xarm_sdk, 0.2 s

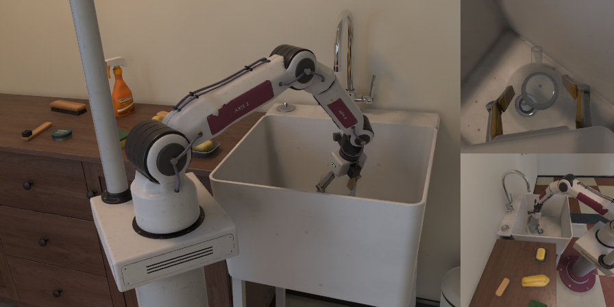R 619 242 110, -3 40 -91, 100 9 0, 115. Camera -205 -1055 988, 31 85 -43, 92 -38 -8
arm.set_servo_cartesian([618.7, 241.9, 109.9, 179.8, -23.9, 95.1])
arm.set_gripper_position(680)

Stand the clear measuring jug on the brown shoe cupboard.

arm.set_servo_cartesian([618.5, 242.1, 109.8, 179.8, -24.0, 95.0])
arm.set_gripper_position(503)
